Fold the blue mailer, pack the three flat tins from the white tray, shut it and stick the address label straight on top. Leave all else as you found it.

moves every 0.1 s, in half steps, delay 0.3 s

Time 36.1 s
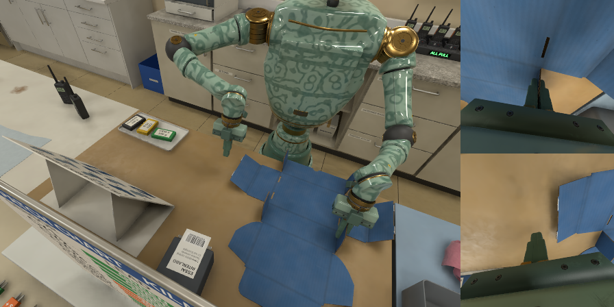C546 R503661403491597476594500465000e459590467 L592675333485594469590500457002e651632401

R480506515 L475498524500498500509
L491498509500500500510
hold
hold
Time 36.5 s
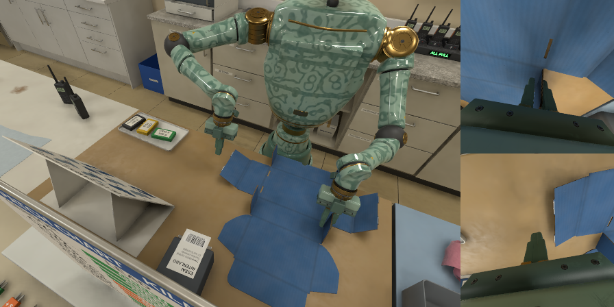C546 R496664408491597476594500465000e457590474 L584675340486594468591500459011e647635403

hold
hold
hold
R500500500
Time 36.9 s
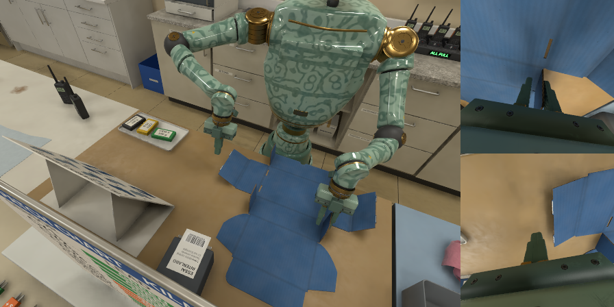C546 R496664408491597476594500465000e457590474 L584675340486594468591500459022e647635403

hold
R502504500498502500500 L514500524502500500509
R508512499496502501500 L538500565
R514520498494500503500 L532500594512500496540
R516522498494500503500 L495502600527500488540
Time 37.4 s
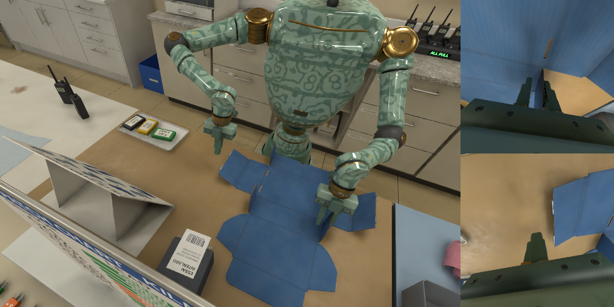C546 R496664408491597476593500464000e457591474 L584675341486594468591500459022e648636404

R512522496494502503500 L458508595540500482540
R506522497 L445510591543502479540
R506520499496500501500 L456512571534502483540
R506516499494500501500 L477516538519500491536
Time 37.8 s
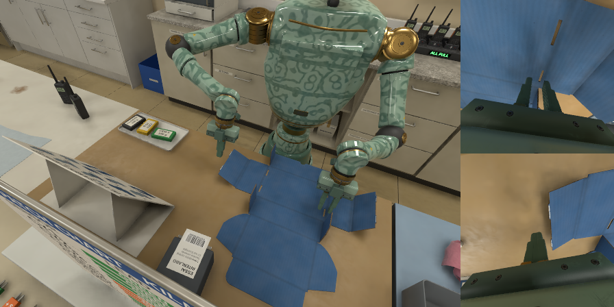C546 R499668407489595472593500464000e458594472 L587676359491598480591501459040e647640409

R506516499 L492520513
R504516499496500503500 L499522504
R502514500 L500518502
L500518502
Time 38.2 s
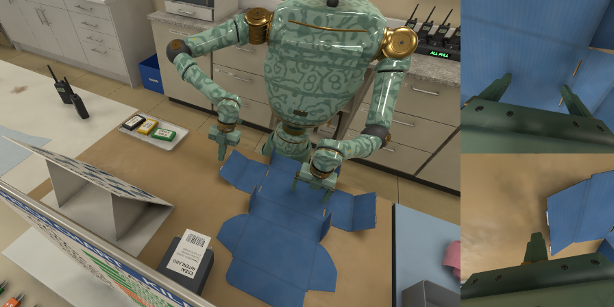C546 R500672406488594469593499463000e459596471 L579679371500600500591500459100e638640410

hold
hold
hold
hold
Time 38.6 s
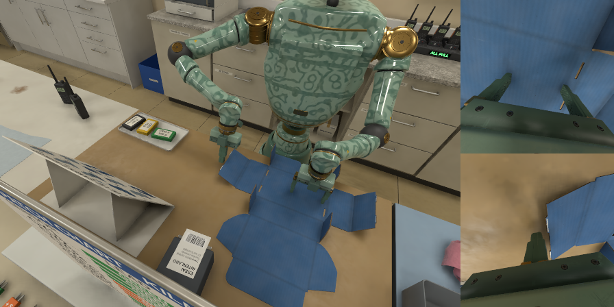C546 R500675406487594468593500463000e459598471 L579680371501600499591499459100e638639410

R499500496
hold
R499500496
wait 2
R509496495498500500500
R519490491496500501500
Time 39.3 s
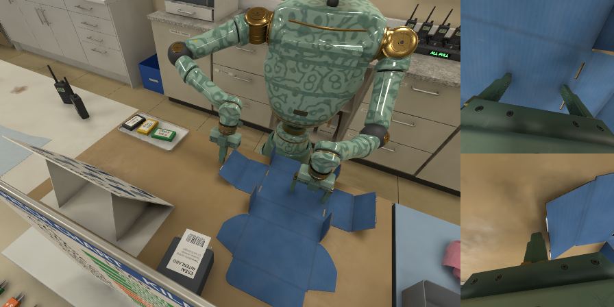C546 R500675406487594468593500463000e459598471 L579680371501600500591499459100e638640410

R525478488496502503500
R526466486496504503500e506490473
R538464480500506500500e512488458
R547472475508506497500
R558482471523504489500
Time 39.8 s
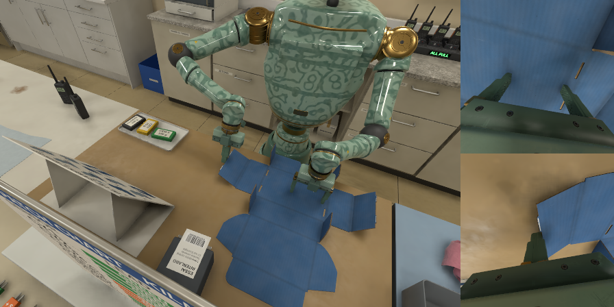C546 R504671405486593466592500462000e460597467 L579680371501600499591499459100e638640410

R562490469536502483500
R558476469538500480500
R555464474535498477500
R557460473523498476500
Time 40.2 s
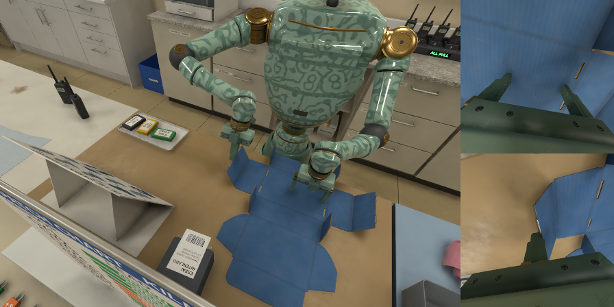C546 R514665400489597476591500458000e466595454 L579680371501600499591499459100e638640410

R560464471509500478500
R564472468497500482500
R566482466493500483500
R568494466491500481500
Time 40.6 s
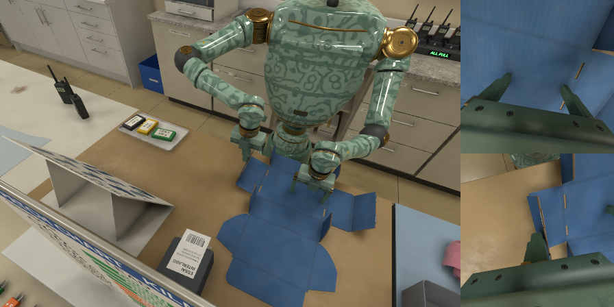C546 R526658395505600496591494459000e472591444 L579680371501600500591499459100e638640410

R564502466491500483500
R541504478494500489500
R517502491
hold
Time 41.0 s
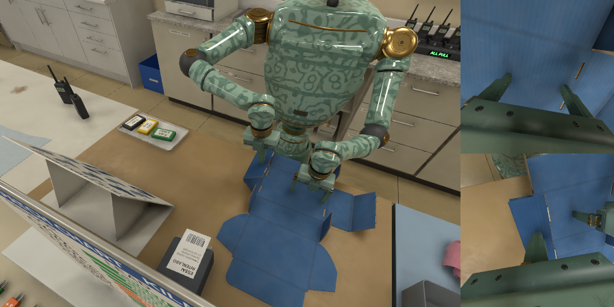C546 R540655389517598492589481460000e477594439 L579680371501600500591499459100e638640410

hold
R496478499502500502500
R494456499503500506500
R494444499503500508500
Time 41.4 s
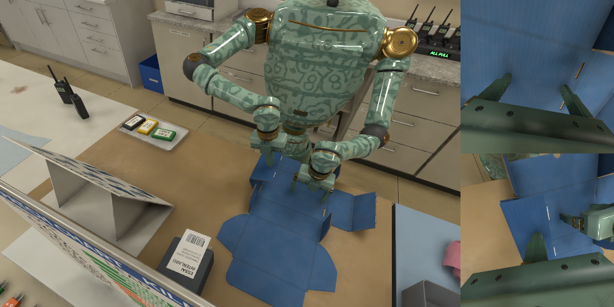C546 R544655387520597490589477460000e478594439 L579680371501600500591499459100e638640410

R496446499503494506522 L500514502
R501462494501468506500 L502494502
R508482489499438508536 L506472499502500502483
R514496486497422509500 L521450491e521482477
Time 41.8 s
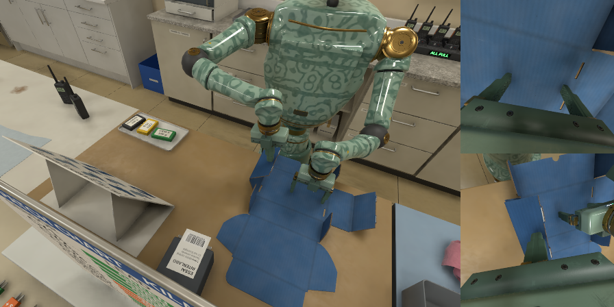C546 R543646388517598492590481460000e477587437 L579680371501600500591499459100e638640410

R518502487497418509518 L536442485500500502473e544466457
R524512484497418509500 L551446478e565454448
R528522482497418509518 L561452473500502500473e573448449
R530528481495420509500 L566454470e569452459
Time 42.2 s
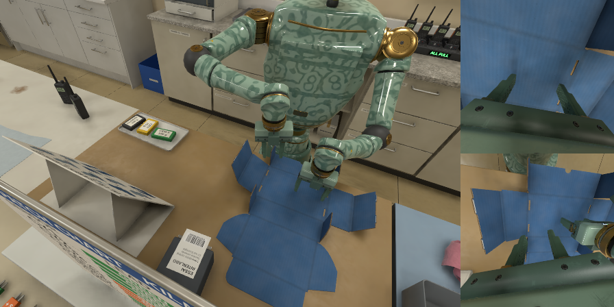C546 R544643385514599497599487503057e483587432 L582673370500600500591500459069e643636405

R532530481495420509517 L567454472502500500478e564454468
R533534479495420509500 L568456470
R535540479497424509505 L572460467498500500495
R534558481497444507500 L578472466492502503500
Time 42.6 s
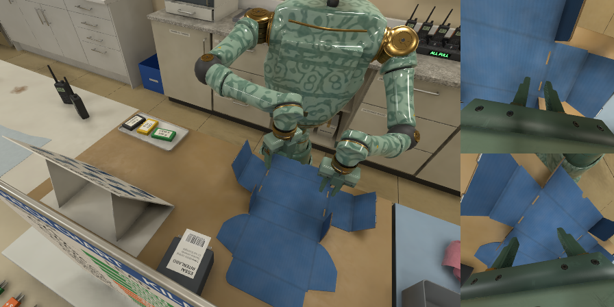C546 R550648381507600501581494559092e493592427 L594663364500600500591500459015e658626396

R530572485496466503500 L582486464485504506500e563508529
R528582488498486500500 L583496461481506509500e559522544
R525582490498496500500 L581502462481506509500e554524549
R519570493 L574514467481504509500e546528554
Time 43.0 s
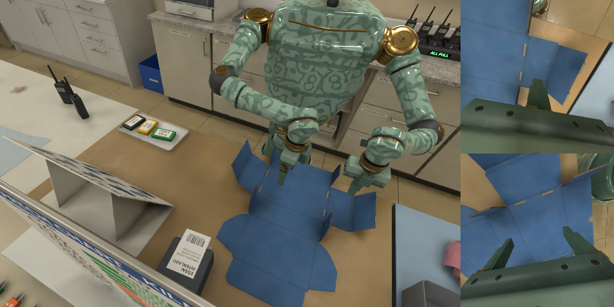C546 R557658377501600501545499589100e504601424 L610656357498600496591500458000e671623398

R514554496 L561526473479502511500
R506540497 L542538482479500509500
R502528500 L523546489481500507500
R500522500 L506546497487500506500
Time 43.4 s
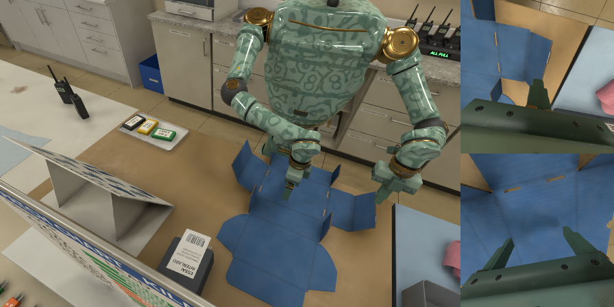C546 R562674375500600501541499591100e512609425 L626657349490598483589501454000e681629409

R500520500 L498540502491500505500
R498520502 L496526501
L496512499498500500500
hold
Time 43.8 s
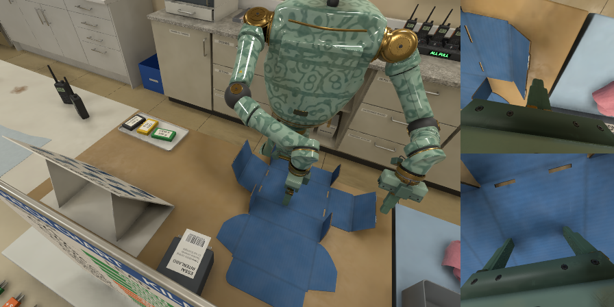C546 R563679374500600499541501591100e513611425 L631666348485595472589501454000e683634418

hold
hold
L500500498
L499500496
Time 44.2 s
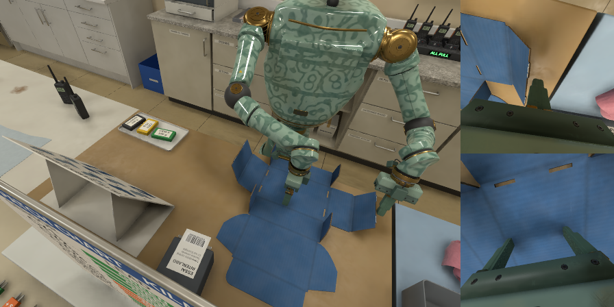C546 R563679374500600499541501591100e513612425 L630669348484594470589500454000e683635419

L499502496
hold
hold
hold
L488496504498496500500
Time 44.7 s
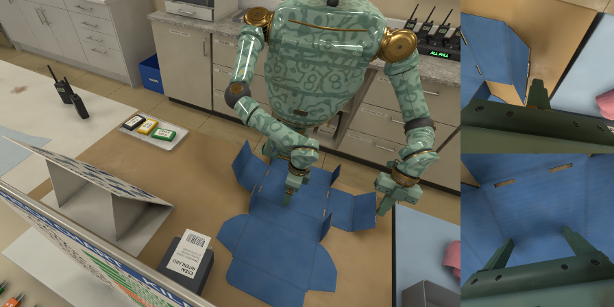C546 R563679374500600499541501591100e513612425 L630669348484594470589500454000e683635418

L473492512500494500500
L455488521511494494500e462506475
L443486527525494488500e442498450
L439480525536496486500
L441472523542500486500
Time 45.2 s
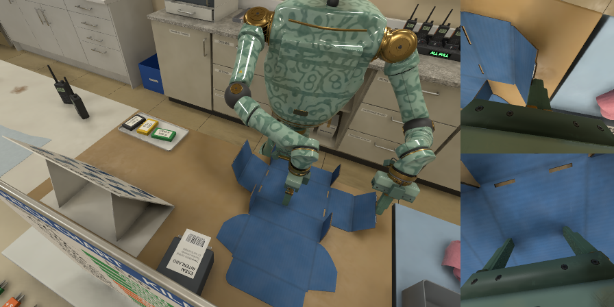C546 R563679374500600499541501591100e513612425 L627668350485594470590500457000e679636417

L441464523535502493500
L439462525527502502500
L436468530518500511500e483466466
R500520502 L432478530513500516500e481484483
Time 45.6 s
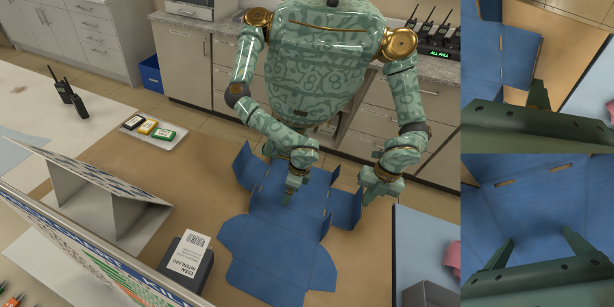C546 R563679374500600499541501591100e513612425 L614663355495600494591502459000e668630402

L430490531511500519500e473508498
L433498528509500519500
L458502516506500513500
L484502504
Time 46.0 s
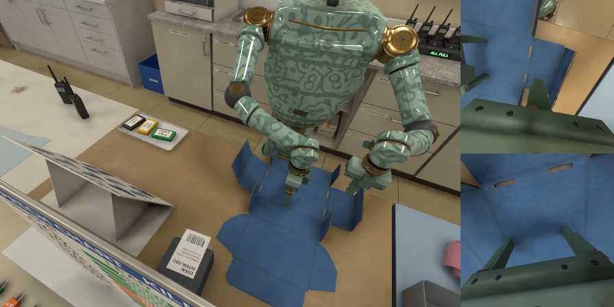C546 R563679374500600499541501591100e513612425 L601657362487599506590514459000e663626397

hold
hold
hold
hold
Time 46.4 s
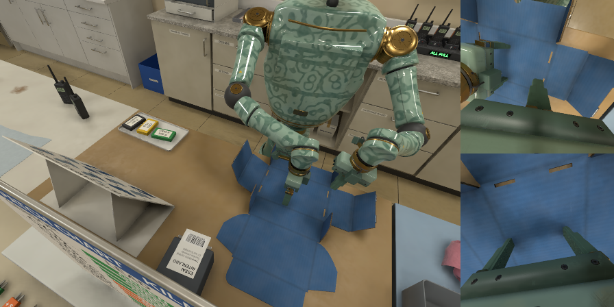C546 R563679374500600499541501591100e513612425 L593657365480597509589522460000e660628398

L502502498
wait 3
L502502498
L510506499504506501500e512490496
L524512498512514502500e528474488
L542516496521520505500e545456479
L563514489526520508500e563442476
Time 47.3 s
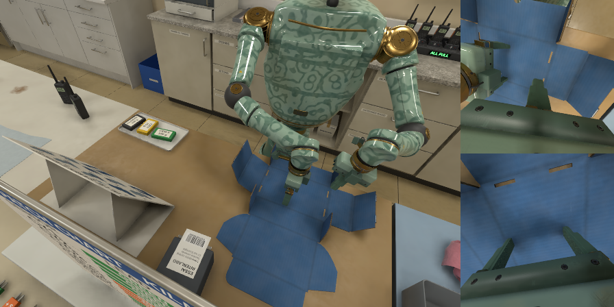C546 R563679374500600499541501591100e513612425 L594657365480597509589523460000e661628398

L581506476527514516500e578428480
L595496462524502525500e585420487
L605486444517490530500e585420499
L605478434507482531500e578426511
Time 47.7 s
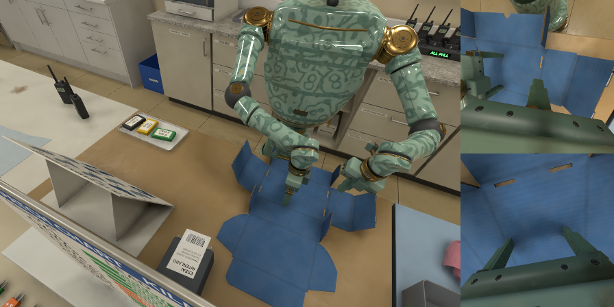C546 R563679374500600499541501591100e513612425 L604660364478594527581533452000e674616394

L599474431496476529500e567438516
L582478441491478524500e551454519
L555486460494484513500e530472514
L523494480497492505500e513486506
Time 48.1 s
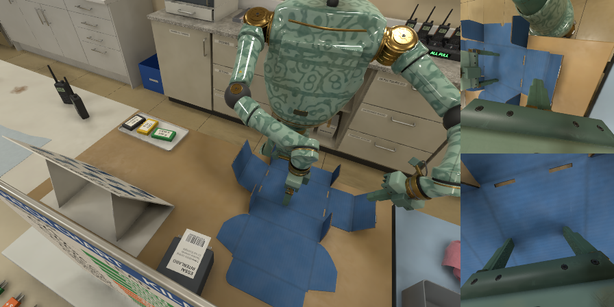C546 R563679374500600499541501591100e513612425 L625657353456584532575554462000e690601395

hold
hold
hold
hold
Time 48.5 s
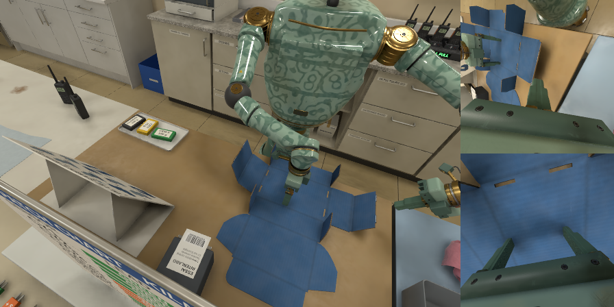C546 R563679374500600499541501591100e513611425 L635654346446581524574559467000e694597397

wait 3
L494538501503500506500
L486572504506500511500
L477582507506500511500
L469572511503500508500
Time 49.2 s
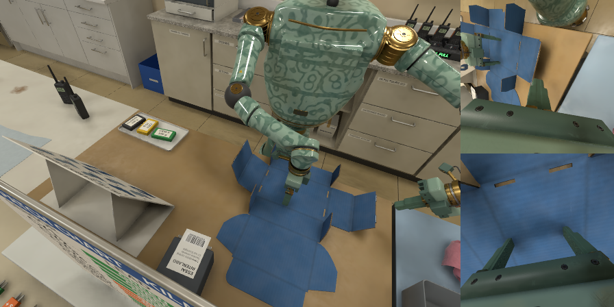C546 R563679374500600499541501591100e513611425 L635654346446581524574559467000e693598397

L462566516501500504500
L460558518500500502500
L462536516
L468514513
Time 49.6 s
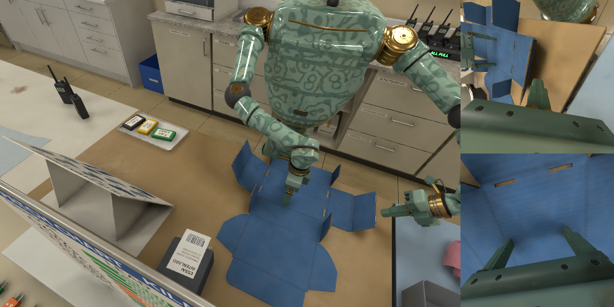C546 R563679374500600499541501591100e513611425 L630671348441576527569565469000e687607397

L475500512
L481492507
L484484504497500494500
L484478504494500489500
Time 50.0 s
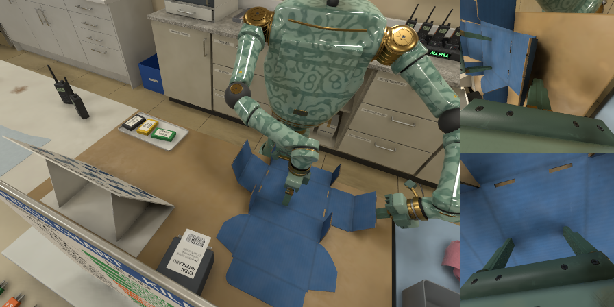C546 R563679374500600499541501591100e513611425 L622677352440576527569566469000e686610397

L485472506494500485500
L485468506493500483500
L483468507491500479500
L481470507491500481500
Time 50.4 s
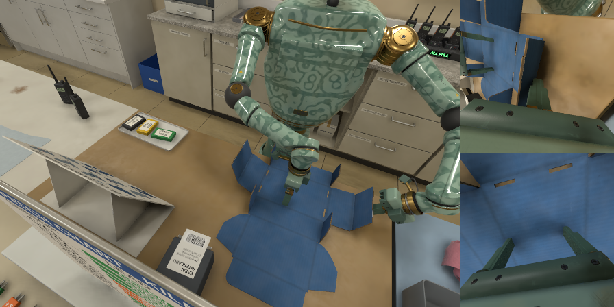C546 R563679374500600499541501591100e513611425 L619673353445580525572561467000e688607396

L486480504494500489500
L494492501499500496500
L500500498
hold
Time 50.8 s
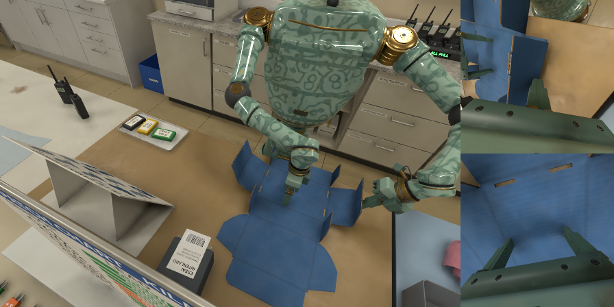C546 R563679374500600499541501591100e513611425 L615666355456588519580548463000e688602395

L496500499500500500500
L486488504497500492500
L473476510494500485500
L466472513491500481500
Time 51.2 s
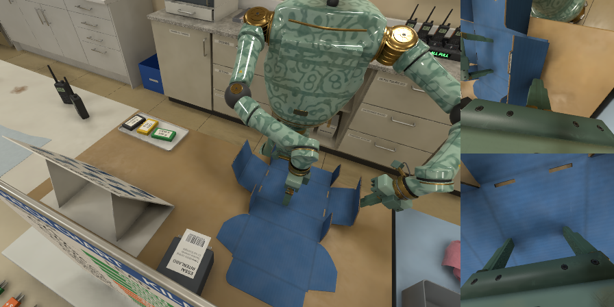C546 R563679374500600499541501591100e513611425 L615666355457588519580547464000e688602395

L462474516491500481500
L460478516493502481500e470480476
L460484516493502483500e466480475
L460488516494500485500
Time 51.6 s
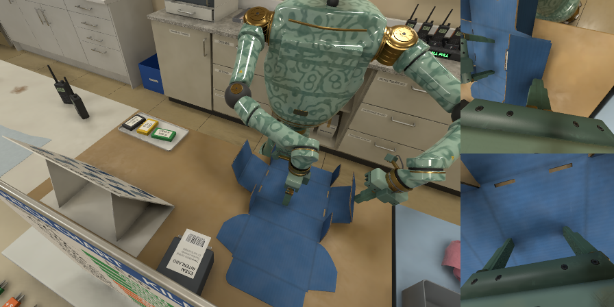C546 R563679374500600499541501591100e513611425 L610661357467593514585536462000e684599391

L462492516494500487500
L475496510497500492500
hold
hold
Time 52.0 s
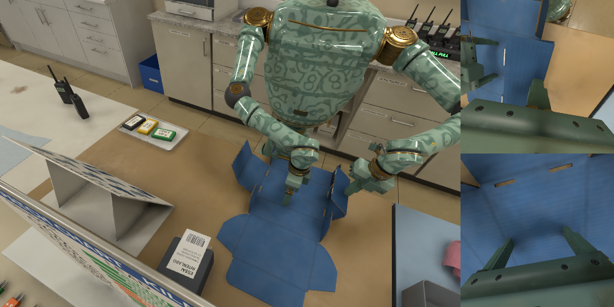C546 R563679374500600499541501591100e513612425 L601657361478597509588524460000e677595386

hold
L509474495500500498500
L517448491499502496510
L523436493497508494507
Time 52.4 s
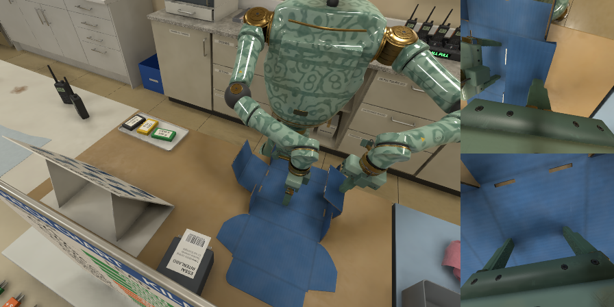C546 R563679374500600499541501591100e513612425 L599657362480598508589521460000e676595386

L522444501497518494512
L519470519495542495500
L514500540491566495519
L510516551491578497500
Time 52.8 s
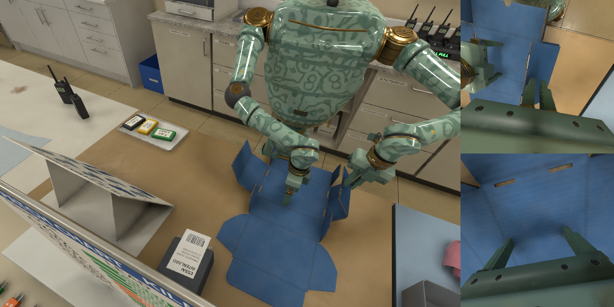C546 R563679374500600499541501591100e513612425 L603647361484598507588518456006e679588385

L510522551491580497518
L507524549491580495500
L508524551491580495518
L508522551491578497500
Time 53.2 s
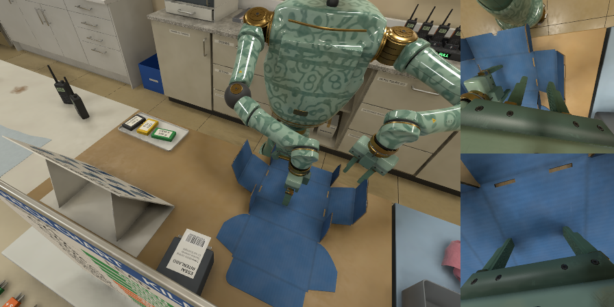C546 R563679374500600499541501591100e513612425 L606646370490599508558512420055e680590387

L507524549493578497518
L507528549491578495500
L507538547491574497503
L505558532496550499500
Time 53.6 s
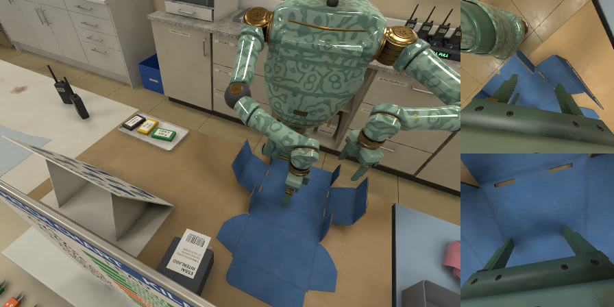C546 R563679374500600499541501591100e513612425 L607651381496600505504505400091e681594388

L502574514498524498500
L500570502500508498500
L497552496500502500500
L499528496
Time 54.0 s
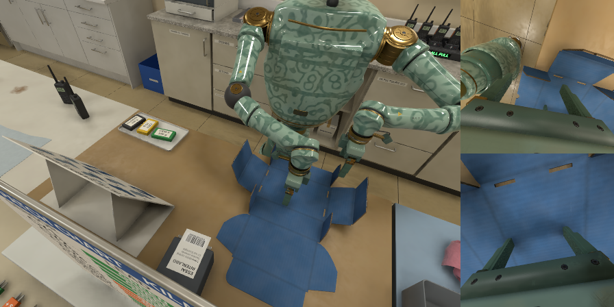C546 R563679374500600499541501591100e513612425 L608661390500600501460500408097e680602390

L500510498
hold
hold
L496504488
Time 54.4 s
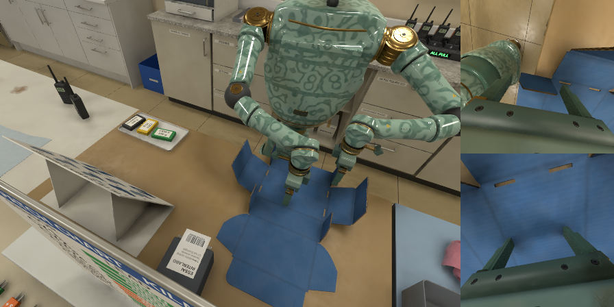C546 R563679374500600499541501591100e513612425 L608670390500600500458500409097e680606391

L491506481
L489498477500498502500
L489484477
L488472473
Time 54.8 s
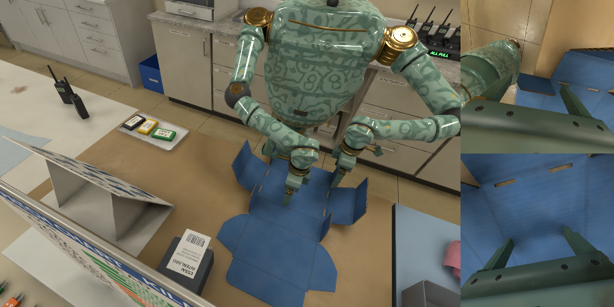C546 R563679374500600499541501591100e513612425 L607671388500600500458500409097e679606391

L485464466
L481462454
L475464443498500500492
L470474434
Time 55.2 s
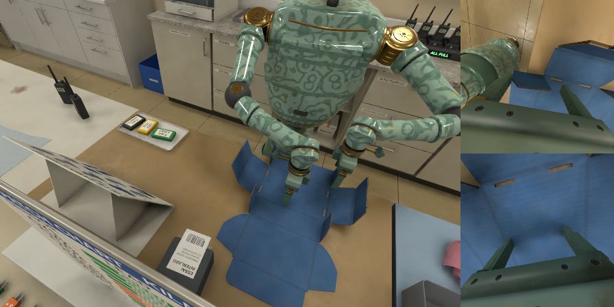C546 R563679374500600499541501591100e513612425 L605665384500600501459501409098e677603389

L467486430496500501490
L470504434
L475518441
L481526452
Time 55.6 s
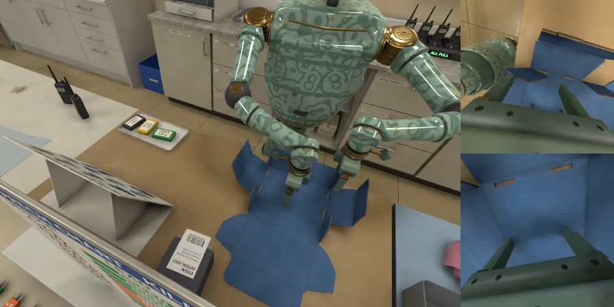C546 R563679374500600499541501591100e513612425 L600659372500600502459501409084e670600385

L486530464
L490530473
L493528481
L496526486
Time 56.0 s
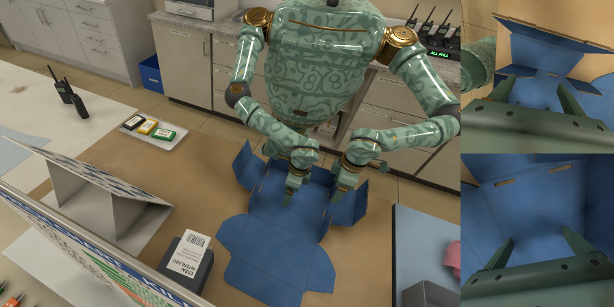C546 R563679374500600499541501591100e513612425 L595661362500600501459501409083e663601383

hold
L499522492
hold
L499520492
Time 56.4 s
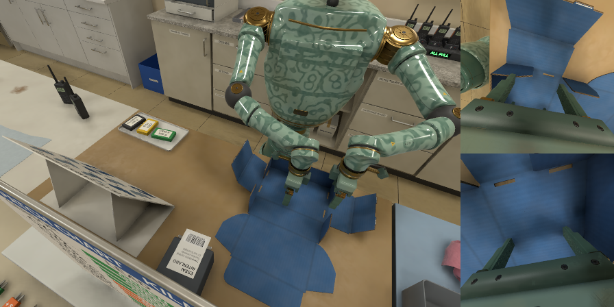C546 R563679374500600499541501591100e513612425 L594663360501600503459503409085e661602383

L499514494
L497508496
L494508499
L490508499
hold
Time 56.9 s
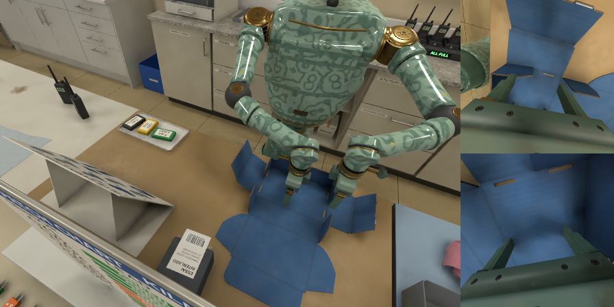C546 R563679374500600499541501591100e513612425 L594663360502600503459503409084e661602383

hold
hold
L494506501
L494502503
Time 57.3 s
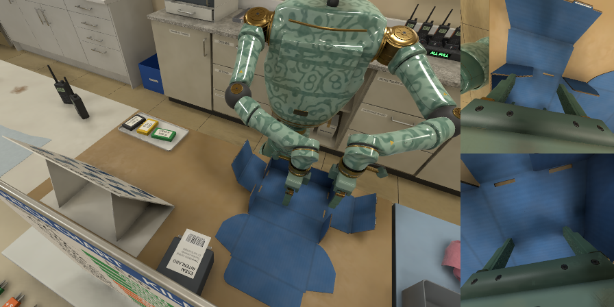C546 R563679374500600499541501591100e513612425 L594662360502600501458502409084e661601383

hold
hold
hold
L496504499
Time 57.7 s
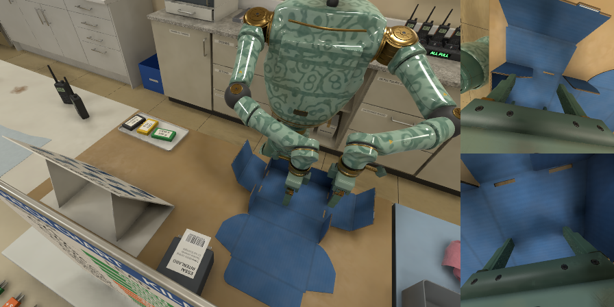C546 R563679374500600499541501591100e513612425 L593662361501600501459501409084e661601383

L494504501
L496508499
R498516502 L498512498
R504498499
